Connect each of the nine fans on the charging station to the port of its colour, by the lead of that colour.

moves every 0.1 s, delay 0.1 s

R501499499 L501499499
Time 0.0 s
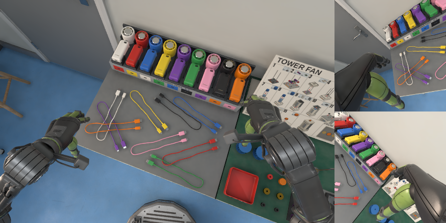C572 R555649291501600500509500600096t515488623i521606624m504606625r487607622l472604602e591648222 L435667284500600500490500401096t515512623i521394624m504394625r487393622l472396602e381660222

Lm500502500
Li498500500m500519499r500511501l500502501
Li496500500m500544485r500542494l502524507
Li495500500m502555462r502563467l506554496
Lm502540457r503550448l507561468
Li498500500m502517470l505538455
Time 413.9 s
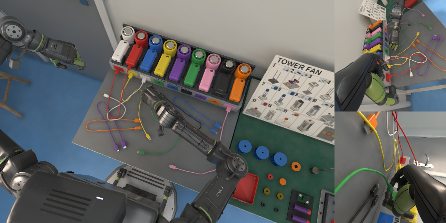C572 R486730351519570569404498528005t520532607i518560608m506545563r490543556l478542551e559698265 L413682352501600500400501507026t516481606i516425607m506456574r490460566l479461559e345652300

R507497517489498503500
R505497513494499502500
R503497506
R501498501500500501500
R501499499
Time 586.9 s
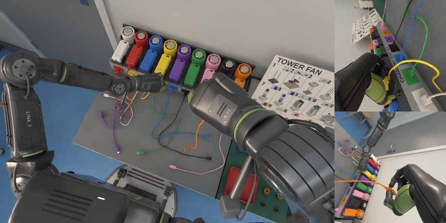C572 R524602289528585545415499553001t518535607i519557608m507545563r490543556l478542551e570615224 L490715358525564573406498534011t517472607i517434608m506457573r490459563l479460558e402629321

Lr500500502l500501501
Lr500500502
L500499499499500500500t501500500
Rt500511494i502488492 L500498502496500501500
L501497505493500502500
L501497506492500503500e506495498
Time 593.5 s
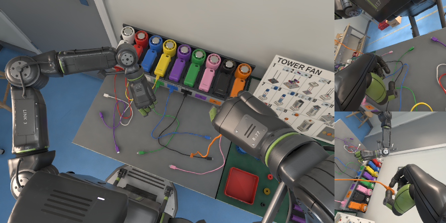C572 R534601281529585545415500553001t519535607i518558608m507545563r490543556l478542551e576619218 L481698321517598504475500597011t518472607i517434608m506456574r490460566l478461559e400644325

B497460500
B497452500
B497450500
B497454500
B498463500
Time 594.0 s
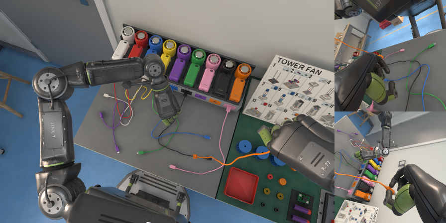C572 R560602269528585545415499553001t519535607i518558608m507545563r490543556l478542551e599619208 L506698310516599505475500597011t518472607i517434608m506456574r490460566l478461559e423643315

B499476500
B499490501
hold
L496499500
hold
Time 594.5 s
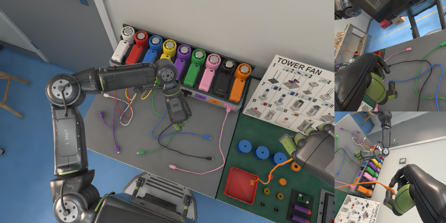C572 R562601268529585545415500553001t519535607i518558608m507545563r490543556l478542551e604618206 L509698308517598504475500597011t518472607i517434608m506456574r490460566l478461559e427644313

hold
hold
hold
hold
hold
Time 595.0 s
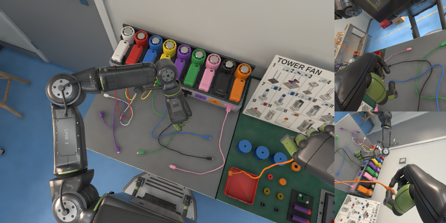C572 R564601267528585545415500553001t519535607i518558608m507545563r490543556l478542551e605619206 L511698308517598504475500597011t518472607i517434608m506456574r490460566l478461559e428643313

hold
hold
hold
hold
hold
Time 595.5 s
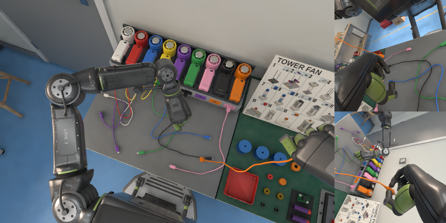C572 R564601267528585545415500553001t519535607i518558608m507545563r490543556l478542551e605619206 L510698308517598504475500597011t518472607i517434608m506456574r490460566l478461559e428644313

hold
hold
hold
hold
hold
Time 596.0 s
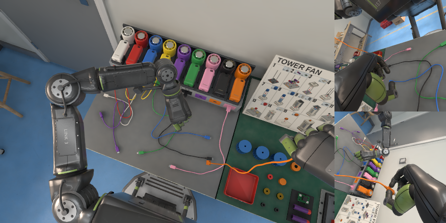C572 R564601267528585545415500553001t519535607i518558608m507545563r490543556l478542551e605619206 L510698308517598504475500597011t518472607i517434608m506456574r490460566l478461559e428644313

hold
Rt498511495i503487491
hold
hold
hold
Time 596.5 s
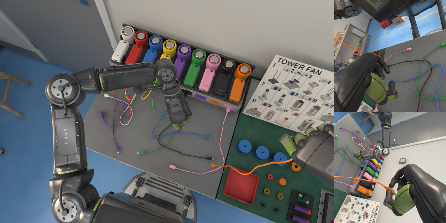C572 R564601267528585545415500553001t518535607i518558608m507545563r490543556l478542551e605619206 L510698308517598504475500597011t518472607i517434608m506456574r490460566l478461559e428644313

hold
hold
hold
hold
hold
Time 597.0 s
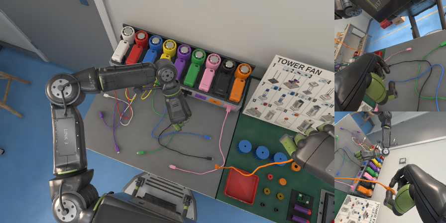C572 R564601267528585545415500553001t518535607i518558608m507545563r490543556l478542551e605619206 L510698308517598504475500597011t518472607i517434608m506456574r490460566l478461559e428644313

hold
hold
hold
hold
hold
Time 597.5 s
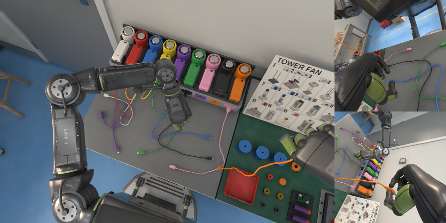C572 R564601267528585545415500553001t518535607i518558608m507545563r490543556l478542551e605619206 L510698308517598504475500597011t518472607i517434608m506456574r490460566l478461559e428644313

hold
hold
hold
hold
hold
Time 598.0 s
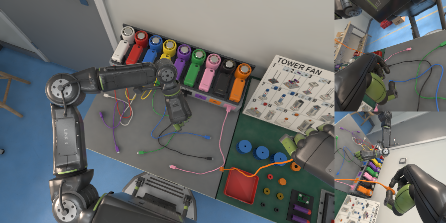C572 R564601267528585545415500553001t518535607i518558608m507545563r490543556l478542551e605619206 L510698308517598504475500597011t518472607i517434608m506456574r490460566l478461559e428644313

hold
hold
hold
hold
hold
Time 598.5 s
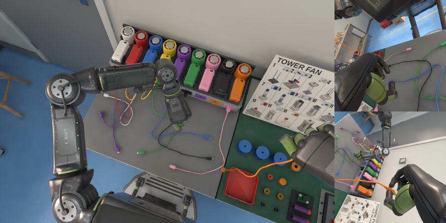C572 R564601267528585545415500553001t518535607i518558608m507545563r490543556l478542551e605619206 L510698308517598504475500597011t518472607i517434608m506456574r490460566l478461559e428644313

hold
hold
hold
hold
hold
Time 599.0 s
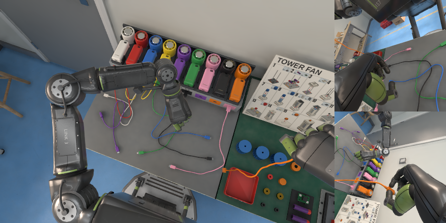C572 R564601267528585545415500553001t518535607i518558608m507545563r490543556l478542551e605619206 L510698308517598504475500597011t518472607i517434608m506456574r490460566l478461559e428644313

hold
hold
hold
hold
hold
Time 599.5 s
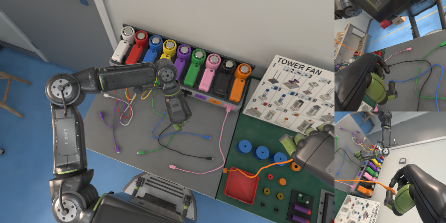C572 R564601267528585545415500553001t518535607i518558608m507545563r490543556l478542551e605619206 L510698308517598504475500597011t518472607i517434608m506456574r490460566l478461559e428644313

hold
Rt498511495
hold
hold
hold
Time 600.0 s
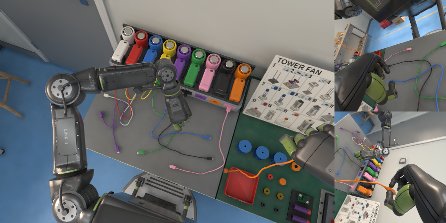C572 R564601267528585545415500553001t517535607i518558608m507545563r490543556l478542551e605619206 L510698308517598504475500597011t518472607i517434608m506456574r490460566l478461559e428644313

hold
hold
hold
hold
hold
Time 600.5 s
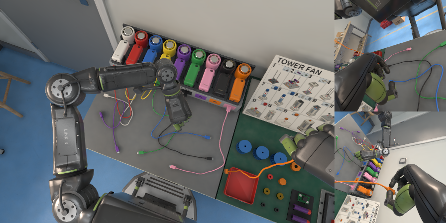C572 R564601267528585545415500553001t517535607i518558608m507545563r490543556l478542551e605619206 L510698308517598504475500597011t518472607i517434608m506456574r490460566l478461559e428644313

hold
hold
L507506497500503498500
L516515494500507497500
L525524492501512495500
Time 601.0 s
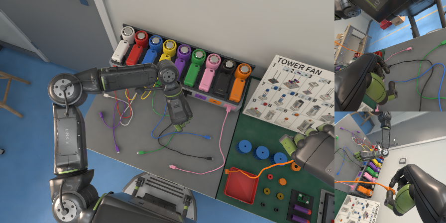C572 R564601267528585545415500553001t517535607i518558608m507545563r490543556l478542551e605619206 L514701307519598503480501598011t518472607i517434608m506456574r490460566l478461559e432646314

L533530490501515494500e536519504
L538535488501517493500e543523502
L540537487501518492500
L537535488501517492500e542538497
L532531490501515493500
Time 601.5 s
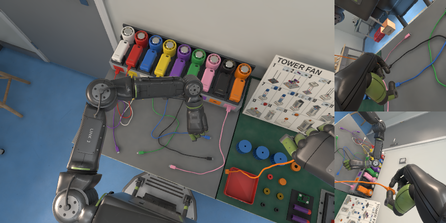C572 R564601267528585545415500553001t517535607i518558608m507545563r490543556l478542551e605618206 L535721301532595496512500599011t518472607i517434608m506456574r490460566l478461559e454662314

L524523493501511495500
L516516494501508496500
L508507496
hold
L499499500
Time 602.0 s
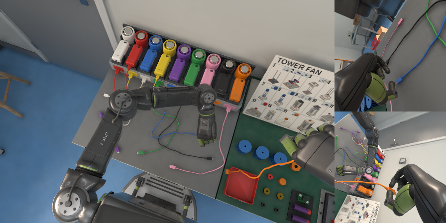C572 R564601267528585545415500553001t517535607i518558608m507545563r490543556l478542551e605618206 L544728298537593493524498597011t518472607i517434608m506456574r490460567l478461559e464669311

hold
L499500500500501500500
L500505500
L501511499500501500500
L501513500500501500500
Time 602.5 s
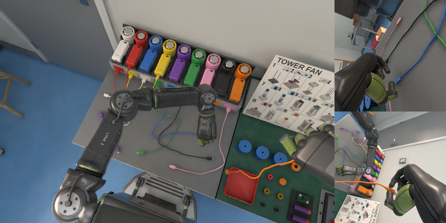C572 R564601267528585545415500553001t517535607i518558608m507545563r490543556l478542551e605618206 L544731298537593492525498597011t518472607i517434608m506456574r490460567l478461559e465671311

L501512500500502500500
L500507499
L499501499
hold
hold
hold
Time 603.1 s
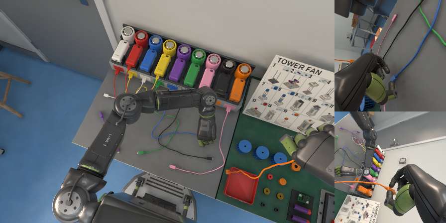C572 R564601267528585545415500553001t517535607i518558608m507545563r490543556l478542551e605618206 L545735298536593491527498596011t518472607i517434608m506456574r490460567l478461559e467673310

hold
L500505501
L501510501500499499500
Rt501511494 L501511500
L501508500
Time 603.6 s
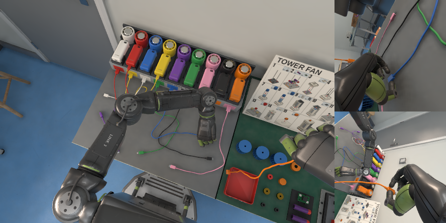C572 R564601267528585545415500553001t517535607i518558608m507545563r490543556l478542551e605618206 L545738299537592492526498597011t518472607i517434608m506456574r490460567l478461559e468675309

L500505500
Lt500495500i500504501
hold
hold
Li500504501
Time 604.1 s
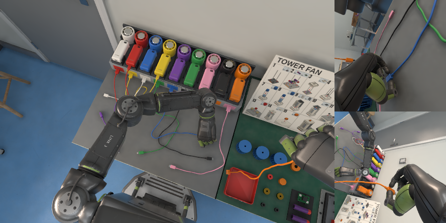C572 R564601267528585545415500553001t517535607i518558608m507545563r490543556l478542551e605618206 L546738298537592491526499597006t517468606i518436606m506456574r490460567l478461559e468676309

hold
Lt500499500
Lt500498500i500504501
hold
Lt500498500
Lt500501500i500500501r500500499
Lt501497498i501503499m500500498r500500498l500500499
Lt501494497i501506498m500500497r500500497l501500497
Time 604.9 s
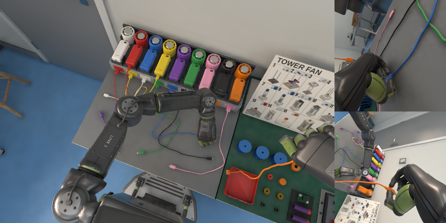C572 R564601267528585545415500553001t517535607i518558608m507545563r490543556l478542551e605618206 L546738298537592491526499597002t517465606i518439607m506456574r490460566l478461559e468676309

L499503501t501494497i501507498m500500497r500500497
L498495501m500500497r500500497l501499497e499494501
L499487501i501507498m500500497r500500497e499489502
L499480500m500500497r500500497l500499498
L498480499t500497499i500503499m500500497r500500497l500500498
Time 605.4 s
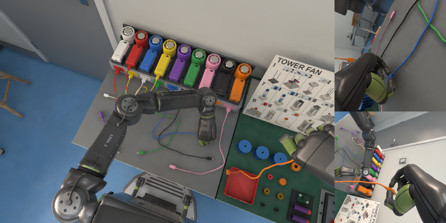C572 R564602268528585545415500553001t517535607i518558608m507545563r490543556l478542551e605618206 L546735299537593492526498597001t518465606i518440607m506456569r490460561l479460555e467672310

L499487499t500498499m500500497l500500498
L499495499m500500497r500499498l500499498
Lt500497499
Lm500499498
L498497500500499500500r500499499
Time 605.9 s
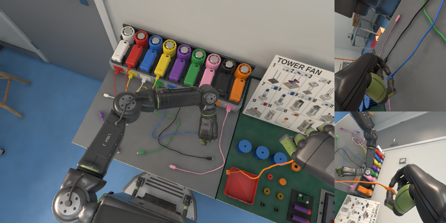C572 R564601267528585545415500553001t517535607i518558608m507545563r490543556l478542551e605618206 L546731299537592492526498597001t517465606i518440607m506456565r490459558l479459552e467671310

L492490501500496500500
L485480503500492500500
L477470506500487500500e464480512
L472463508499484500500e456476512
L469461509499482500500e453475508
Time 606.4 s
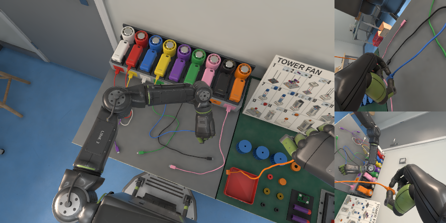C572 R564601267528585545415500553001t517535607i518558608m507545563r490543556l478542551e605618205 L539721301538593498511498599002t517465606i518440607m506455564r490458558l479459552e452663315

L467463510499481500500r499499500e450477504
L464465512499481500500e448479500
L461469514499480500500
L459475516499479500500
L458479517499479500500e448488488
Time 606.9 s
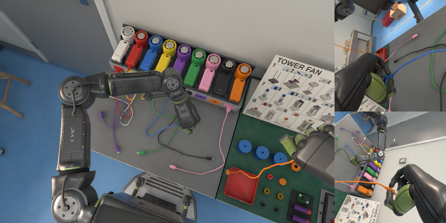C572 R564601267528585545415500553001t517535607i518558608m507545563r490543556l478542551e605618205 L519703308536593510473500596002t517465606i518440607m506455564r490458558l478459552e422653314

L457481519500479500500t501496498i501505498r500500499l500500499e449488484
L456484520500479500500t501495498m500500499e451492481
L456489521500479500500t501494497i501506497r500499498l500499499
L457495523500479500500t500493497i501507497
L459503526500479501500t501492496i502508496
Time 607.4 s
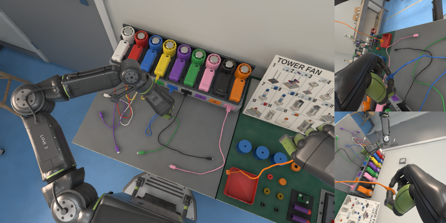C572 R564601267528585545415500553001t517535607i518558608m507545563r490543556l478542551e605618206 L495695320530592524437500578002t518465606i518441607m506455563r490457556l478458551e396650303

L460510528500480501500e471506481
L464516528500481500500e475507482
L467519529500482500500t500494498i500505497e480509485
L473520531500485499500t500497499i500503498e488509491
L479521533499487499500i500503498
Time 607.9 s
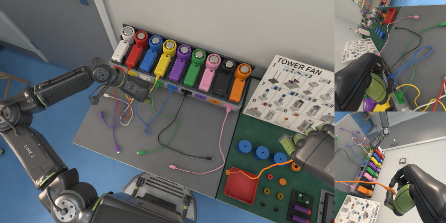C572 R564601267528585545415500553001t517535607i518558608m507545563r490543556l478542551e605618206 L475702337519593532413501550002t518465606i519441607m506455563r490457556l478458551e384654295

L488522534499491498500t500496499i500504498r500500501
L496520534499495497500m500500501l501501501
L501516529499498497500
L502511521500499498500
L501505510
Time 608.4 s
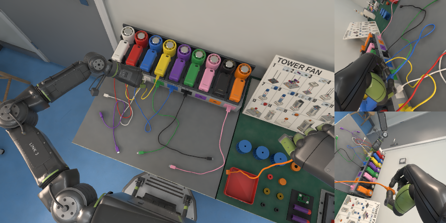C572 R564601268528585545415500553001t517535607i518558608m507545563r490543556l478542551e605618206 L470714354520593532408506539002t517465607i518441607m506455564r490457557l479459552e389660299

hold
hold
hold
hold
hold
